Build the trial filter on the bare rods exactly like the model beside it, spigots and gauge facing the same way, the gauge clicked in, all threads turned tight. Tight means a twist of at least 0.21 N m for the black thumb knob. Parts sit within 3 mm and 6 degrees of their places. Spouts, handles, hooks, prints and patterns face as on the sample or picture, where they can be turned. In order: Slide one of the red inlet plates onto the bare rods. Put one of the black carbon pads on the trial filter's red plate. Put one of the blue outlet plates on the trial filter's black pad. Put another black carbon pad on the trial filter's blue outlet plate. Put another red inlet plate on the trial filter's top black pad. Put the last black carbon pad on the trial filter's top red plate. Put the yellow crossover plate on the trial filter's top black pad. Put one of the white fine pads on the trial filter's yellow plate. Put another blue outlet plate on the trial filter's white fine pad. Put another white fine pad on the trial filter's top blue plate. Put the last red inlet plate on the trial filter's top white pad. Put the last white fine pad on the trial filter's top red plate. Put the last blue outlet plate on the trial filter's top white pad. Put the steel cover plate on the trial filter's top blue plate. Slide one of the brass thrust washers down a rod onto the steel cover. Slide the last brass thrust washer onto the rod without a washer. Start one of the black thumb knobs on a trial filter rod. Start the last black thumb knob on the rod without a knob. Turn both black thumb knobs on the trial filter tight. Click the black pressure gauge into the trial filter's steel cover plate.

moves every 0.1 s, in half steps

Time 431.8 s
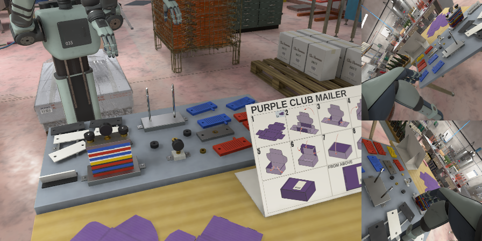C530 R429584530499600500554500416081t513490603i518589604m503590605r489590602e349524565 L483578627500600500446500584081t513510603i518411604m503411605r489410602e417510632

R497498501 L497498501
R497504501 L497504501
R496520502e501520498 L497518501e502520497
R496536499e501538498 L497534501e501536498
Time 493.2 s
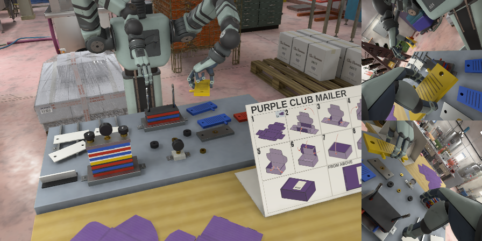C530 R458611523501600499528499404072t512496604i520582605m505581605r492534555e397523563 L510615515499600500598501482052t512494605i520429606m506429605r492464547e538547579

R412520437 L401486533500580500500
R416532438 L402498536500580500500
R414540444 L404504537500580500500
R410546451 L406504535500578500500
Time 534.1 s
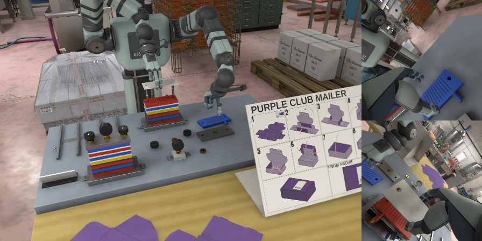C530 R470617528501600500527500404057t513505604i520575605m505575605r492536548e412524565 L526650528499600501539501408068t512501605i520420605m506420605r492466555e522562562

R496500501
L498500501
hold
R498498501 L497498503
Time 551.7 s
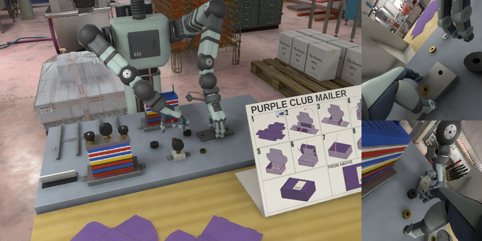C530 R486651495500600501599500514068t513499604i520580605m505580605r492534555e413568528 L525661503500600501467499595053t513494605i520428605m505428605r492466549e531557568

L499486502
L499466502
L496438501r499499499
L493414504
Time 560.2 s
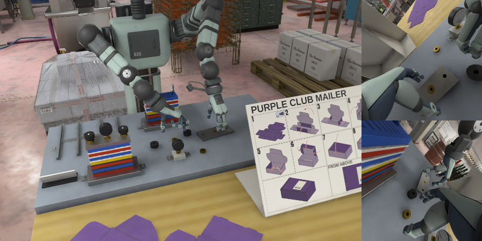C530 R486651495500600501599500514068t513499604i520580605m505580605r492534555e413568528 L524652506492598518457480588069t512502605i520421605m505420605r492466556e529552570

L495492509473500486500m500499501
L496492507476500489500
L496496507482500491500i500499500
L496498505490500493500
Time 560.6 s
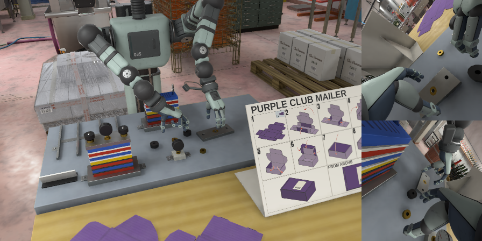C530 R486651495500600501599500514068t513499604i520580605m505580605r492534555e413568528 L523651507500600502456498590070t512502605i520420605m505419606r492466556e529549572

L499498504
hold
hold
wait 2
L501514498500502500500
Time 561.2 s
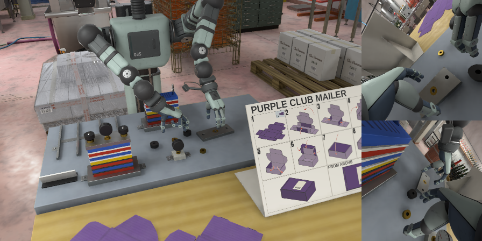C530 R486651495500600501599500514068t513499604i520580605m505580605r492534555e413568528 L524650507501600501456499590070t512502605i520419605m505419606r492466556e528549572

L506528495500506500500
L508536494500508500500
L506538495500506500500
L502530499
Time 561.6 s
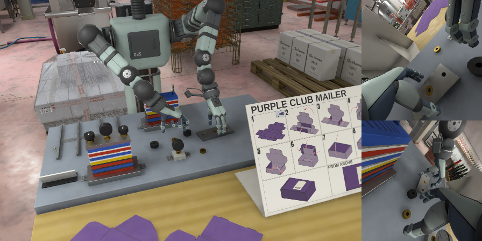C530 R486651495499600501599500514068t513499604i520580605m505580605r492534555e413568528 L525658505500600502460499592070t512502605i520419605m505419606r492466556e530554569

L499518502
L498508501
L498504501
hold
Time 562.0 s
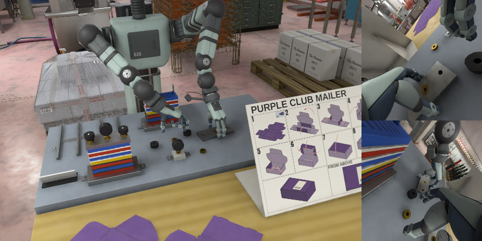C530 R486651495500600501599500514068t513499604i520580605m505580605r492534555e413568528 L525661505500600501461499592070t512502605i520419605m505419606r492466556e530556568

hold
Li500502500m500501500
Lt500497500i500505500m500505500
Li500505500
Lt500497500i500505500
Lt500497500i500505500m500505500
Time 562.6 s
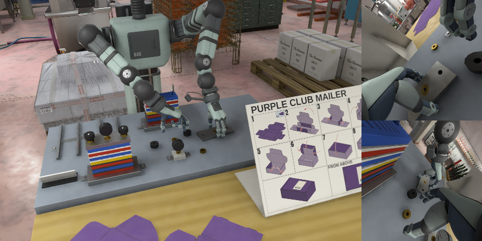C530 R486651495500600501599500514068t513499604i520580605m505580605r492534555e413568528 L525661505500600501461499592062t512499605i520425605m505423605r492466556e530556568

Li500505500m500505500
Lt500497500i499500500m500505500
Li500499500m500505500
Lt500500499m501505500
Lt500494500i500505500m500504499
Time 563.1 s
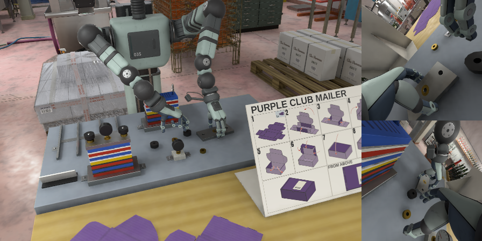C530 R486651495500600501599500514068t513499604i520580605m505580605r492534555e413568528 L525661505500600501461499592058t513497604i520426605m505427605r492466556e530556568

Lt501477498i499513499m500511498r500500498
Lt503461493i498521498m500518496
L499498502t503458490i498521497m500520495r500500497
Lt504457488i499523496m499523494
Lr500500498
Lr500500498
Li498523496r500500498
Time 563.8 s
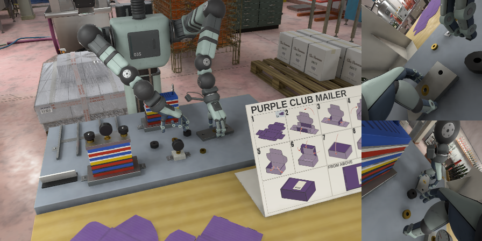C530 R486651495500600501599500514068t513499604i520580605m505580605r492534555e413568528 L525661505500600501461499592053t513494605i520429605m505429605r492466551e530556568

hold
Lm500522494r500500498
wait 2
L499496502r500499498
L499492502
L498488501
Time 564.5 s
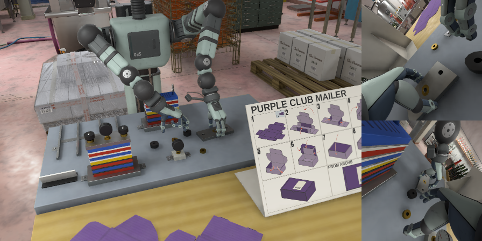C530 R486651495499600501599500514068t513499604i520580605m505580605r492534555e413568528 L525661505500600502461498592053t513494605i520429605m505429605r492465548e530556568

L498482501
L498478499t502457487r499499499
L498478501
L498478501
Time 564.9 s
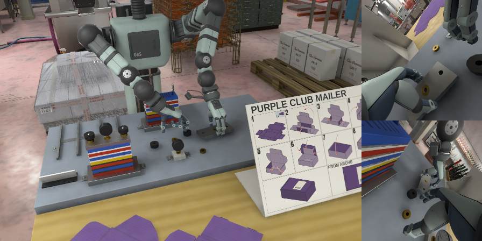C530 R486651495499600501599500514068t513499604i520580605m505580605r492534555e413568528 L525659505500600502461499592053t513494605i520429605m505428605r491464547e530554569

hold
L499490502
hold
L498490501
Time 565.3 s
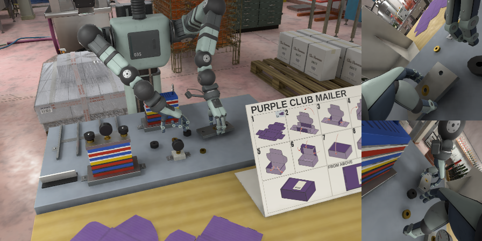C530 R486651494499600501599500514068t513499604i520580605m505580605r492534555e413568528 L525658505500600502461499592053t512494605i520429605m505428605r491464547e530554570

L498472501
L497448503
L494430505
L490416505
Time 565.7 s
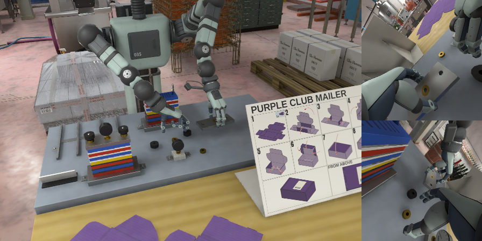C530 R486651495499600501599500514068t513499604i520580605m505580605r492534555e413568528 L525647505500600501461499592053t512494605i520429605m505428605r491464547e529548573

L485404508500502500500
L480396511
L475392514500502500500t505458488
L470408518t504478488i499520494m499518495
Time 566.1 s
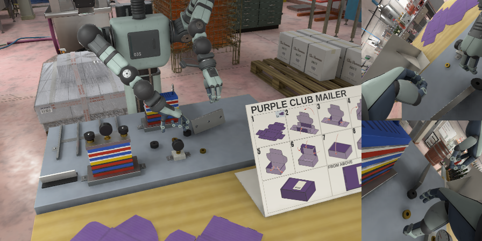C530 R486651495500600501599500514068t513499604i520580605m505580605r492534555e413568528 L520625507501600501462500592000t515455595i518449602m505450599r491464547e527535584

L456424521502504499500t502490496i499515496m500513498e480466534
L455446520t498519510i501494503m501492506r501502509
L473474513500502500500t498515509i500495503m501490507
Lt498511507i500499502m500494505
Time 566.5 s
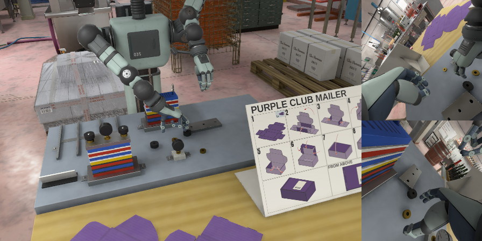C530 R486651495500600501599500514068t513499604i520580605m505580605r492534555e413568528 L513616511501600501464499593008t513468603i520447605m505448605r492466554e523529590

Lt499501503m500502502
Lt500496501i500505500m500505500
L499498504t500495500i500505500m500505500
L500502506t500504500i500499500m500499500
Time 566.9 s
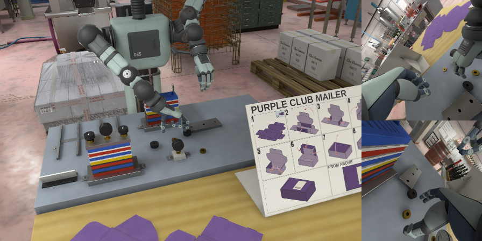C530 R486651495500600501599500514068t513499604i520580605m505580605r492534555e413568528 L514616511501600501464499593000t513465605i520453605m505453605r492466556e523529590

L505520510t500509500i500494500m500494500
L514540515500502500500t500513500i500490500m500490500
L521556521500504500500t500513500i500489500m500489500
L524566526500504500500t500513500i500489500m500488500
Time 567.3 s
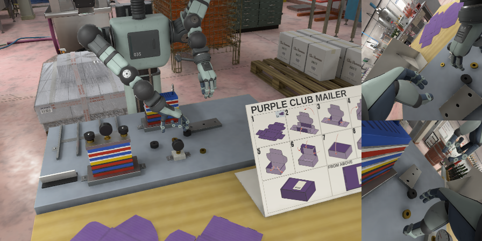C530 R486651495500600501599500514068t513499604i520580605m505580605r492534555e413568528 L517626514501600501466499594024t513479605i520442605m505442605r492466556e526532589

L525568528500504500500t500512500i500489500m500488500
L525568528t500512500i500489500m500488500
L525568528500504500500t500512500i500489500m500489500
L524566526t500512500i500488500m500489500
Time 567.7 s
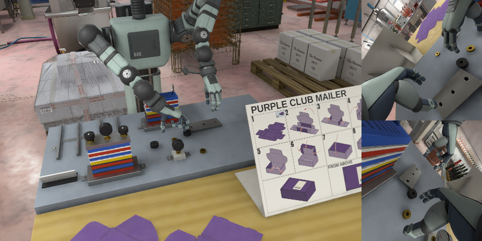C530 R486651495500600501599500514068t513499604i520580605m505580605r492534555e413568528 L523641520501600502468499595053t513493605i520428606m505428606r492466556e533538585

L522560523498504499500t500512500i500488500m500489500
L517550520t500512500i500489500m500489500
L510534515500502500500i500492500m500492500
L507520510
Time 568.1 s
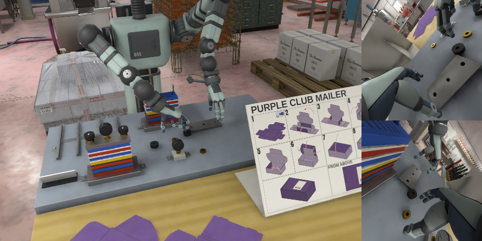C530 R486651495499600501599500514068t513499604i520580605m505580605r492534555e413568528 L527651523501600501470499595078t513506605i520414605m505415606r492466556e538544583

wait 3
L498498501
hold
L498498501
hold
hold
L498498499
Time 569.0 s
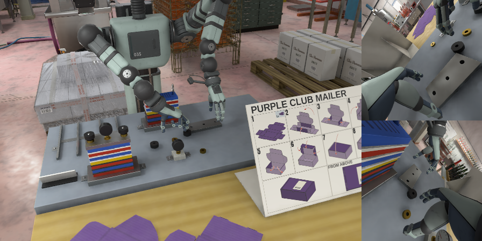C530 R486651495500600501599500514068t513499604i520580605m505580605r492534555e413568528 L527651524501600501470499595080t513507604i520414605m505415606r492466556e539545582

Lt500501500i498500500m499508499
Lt500502499i496498499m499526492
Lt500503499i494497499m499542475
Lt500503499i495497498m500538464
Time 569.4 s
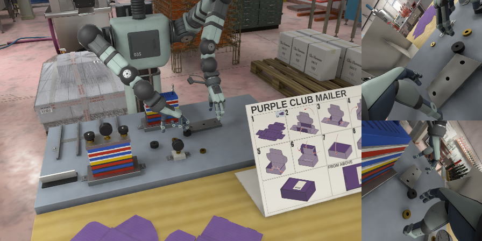C530 R486651495499600501599500514068t513499604i520580605m505580605r492534555e413568528 L527651523501600501470499595069t513509604i516413605m505441597r492466556e539545582

Lm500522470
Lm500507481
Li499499500m501502494
Lm501501495
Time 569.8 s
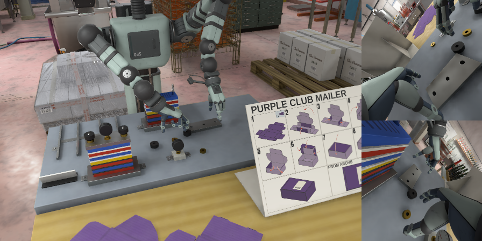C530 R486651495499600501599500514068t513499604i520580605m505580605r492534555e413568528 L527651523501600501470499595061t513511603i513411603m505463565r492466556e539545582

hold
hold
L503512505t500492501i500503501
L505526506i500505501
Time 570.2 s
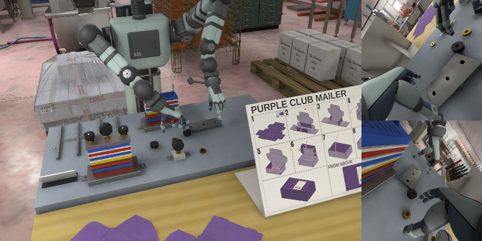C530 R486651495500600501599500514068t513499604i520580605m505580605r492534555e413568528 L527652524501600501470499595059t513509604i513411604m505464563r492466556e539546582

L505532506i500504501
L505530504i500504501
L503524503i500504500
L499518504e510520493
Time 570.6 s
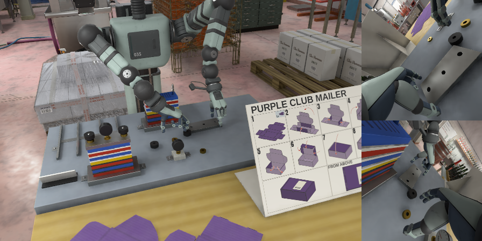C530 R486651495499600501599500514068t513499604i520580605m505580605r492534555e413568528 L528659524500600501470499595050t513503604i513417605m505464563r492466556e541550579

L497510503e509516496
L499504502e503508497
Le501504496
hold
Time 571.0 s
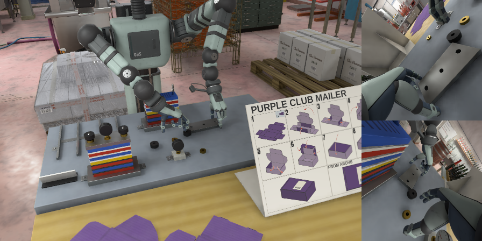C530 R486651495499600501599500514068t513499604i520580605m505580605r492534555e413568528 L528661524500600501470499595049t513503604i513419605m505464563r492466556e542552579

hold
hold
L498498501t500496500i500504500
Lt500493500i500507500
L498498499i500507500
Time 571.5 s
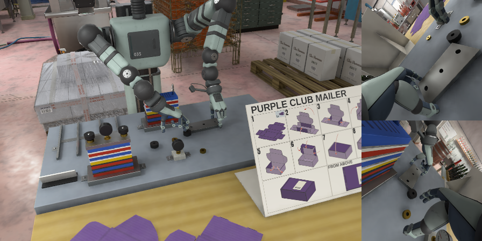C530 R486651495499600501599500514068t513499604i520580605m505580605r492534555e413568528 L528661524500600501470499595042t513498604i513424605m505464563r492466556e542552579

Lt500494500i500507500
Lt500494500i500507500
Lt500499500i500502500
Lt501486500i501515500m500500499r500500499
Lt502471497i502529496m500500497r500500497
Lt503461492i504538490
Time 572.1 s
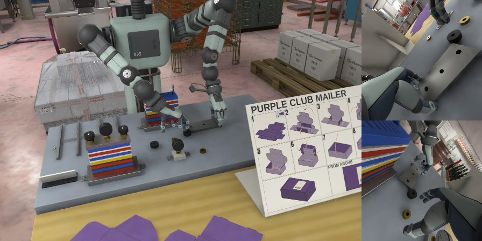C530 R486651495499600501599500514068t513499604i520580605m505580605r492534555e413568528 L528661524500600501470499595036t513494605i513429605m505464561r492466554e542552579

Lt503462491m500500497
Lt503462491i503538489m500500497r500500498
Lr500500498
Lm500500497r500500498
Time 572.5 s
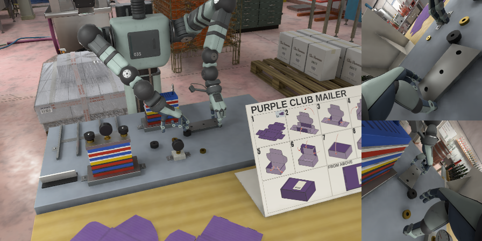C530 R486651495500600501599500514068t513499604i520580605m505580605r492534555e413568528 L528661524501600501470499595035t512494605i511429605m505464557r492466551e542552579

hold
Lm500500497r500500498
hold
hold
Lm500499498r500499498
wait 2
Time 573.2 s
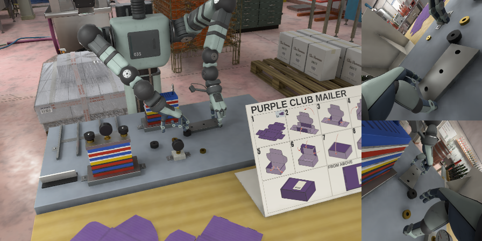C530 R486651495500600501599500514068t513499604i520580605m505580605r492534555e413568528 L528661524500600501470499595035t512494605i512429605m505463553r492465548e542552579

L501498504
L502496507r499499499
L507492510
L511488514
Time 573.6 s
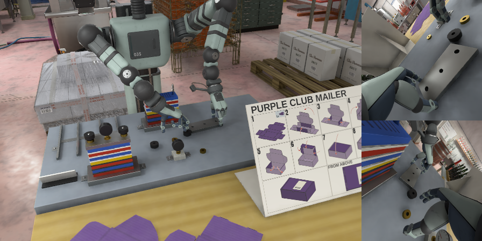C530 R486651495499600501599500514068t513499604i520580605m505580605r492534555e413568528 L529660525500600501470499595035t514494605i511429605m506463553r491464547e543552580

L516482517498502501500
L517478520t500462490
L519474522
L520474523
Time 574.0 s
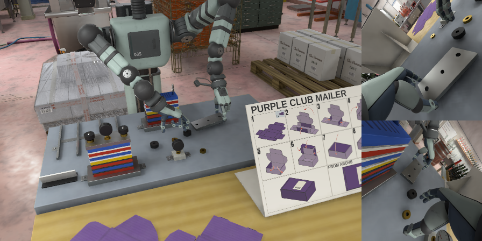C530 R486651495499600501599500514068t513499604i520580605m505580605r492534555e413568528 L534656529500600501471499596035t514494605i511429605m506463553r491464547e547549586

L524474526501502498500
L523474528
L523474528498502499500
L523474530t500463491
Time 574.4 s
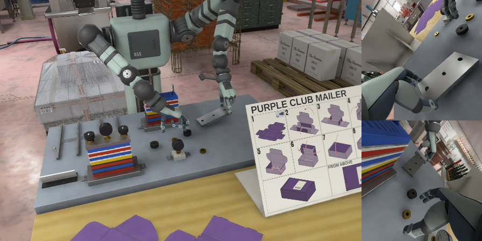C530 R486651495499600501599500514068t513499604i520580605m505580605r492534555e413568528 L539651535500600500472500596035t514494605i511429605m506463553r491464547e551546595

L521472529500502500500
L521474529
L519474526500502500500t499462490
L517476526
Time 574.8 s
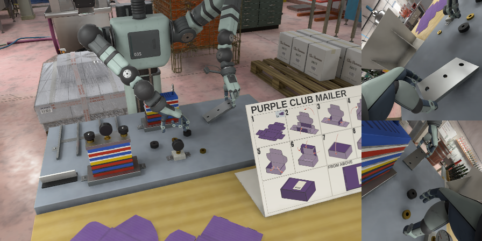C530 R486651495499600501599500514068t513499604i520580605m505580605r492534555e413568528 L545647541500600501473499596035t512494605i511429605m505463553r491464547e555544606

L516476525
L514478523498502499500
L513480520
L511482520500502500500
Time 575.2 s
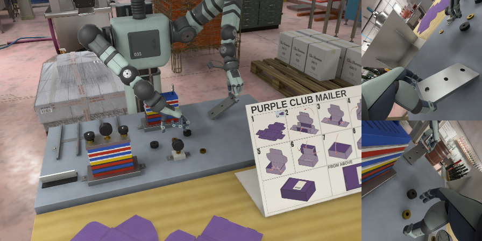C530 R486651495499600501599500514068t513499604i520580605m505580605r492534555e413568528 L548643545500600500474500596035t510494605i511429605m506463553r491464547e556543615

L508484517
L505486512
L504488509
L502490507
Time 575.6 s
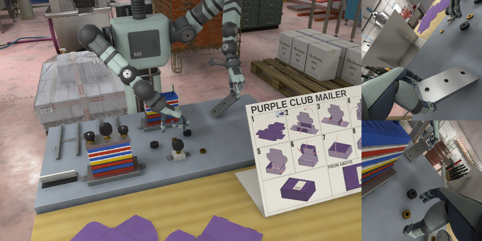C530 R486651495499600501599500514068t513499604i520580605m505580605r492534555e413568528 L550642548501600501474500597035t509494604i512429605m506463553r491464547e557542619

Lt504463491
hold
hold
Lt506462491e511516505
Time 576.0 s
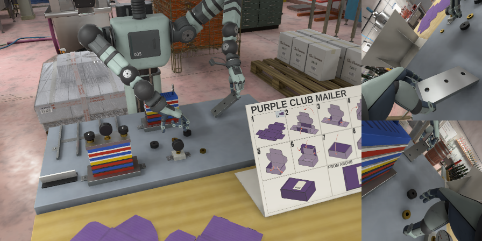C530 R486651495499600501599500514068t513499604i520580605m505580605r492534555e413568528 L550641548501600501474499597035t508494604i512429605m506463553r491464547e557542620

L495496503e528536519
Le536550525
Le533554522
Le531556522
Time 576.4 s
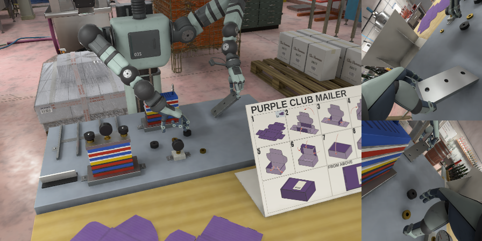C530 R486651495499600501599501514068t513499604i520580605m505580605r492534555e413568528 L550641548501600500474500597035t509494604i512429605m506463553r491464547e564551625

Le528556517
Le525556514
L491492502502500494500e512532493
L479480500506500481500t506462491e485472452
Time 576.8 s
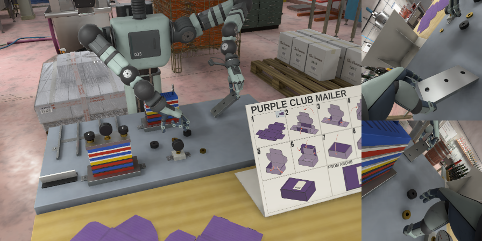C530 R486651495499600501599501514068t513499604i520580605m505580605r492534555e413568528 L550641548505600502474500597035t509494604i512429605m506463553r491464547e569562628

L466470496507500469500
L459468492507500462500
L459472492509500463500
L459476492508500465500
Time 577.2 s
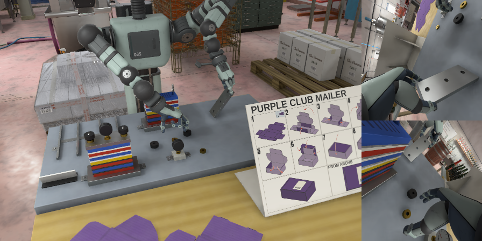C530 R486651494499600501599500514068t513499604i520580605m505580605r492534555e413568528 L542635546532594508475500597036t511494605i512429605m505463553r491464547e554543606

L458480494506500464500e370444389
L458482494507500462500e358462394
L456484493507500462500e358484409
L453488490506500464500e351500425
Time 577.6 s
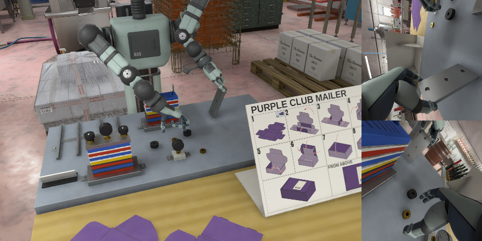C530 R486651495499600501599500514068t513499604i520580605m505580605r492534555e413568528 L534633545557581513476502597036t511494605i512429605m505463553r491464547e524534583

L455492491508500465500e357516440
L459494492508500465500
L462496495505500468500
L466500496503500474500
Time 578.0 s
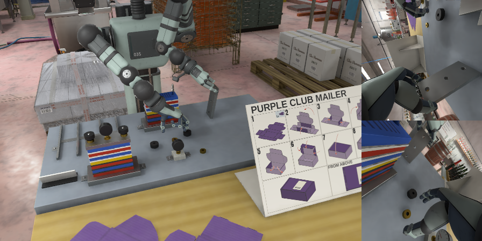C530 R486651495500600501599500514068t513499604i520580605m505580605r492534555e413568528 L526632543575564516477503597036t511494605i512429605m506463553r491464547e496539573

L475502499503500482500e459536476
L487500500503500490500
hold
Lt506462491
